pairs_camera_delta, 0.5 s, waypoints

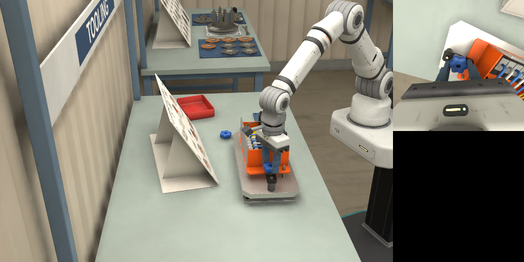R 232 108 1453, 3 88 47, -47 -41 79, 41. Camera 905, -3 -88 -47

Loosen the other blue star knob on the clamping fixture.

position x=+0 y=-1 z=+0 rotation rx=+0.0 ry=+0.4 rz=+0.2 grip=+15
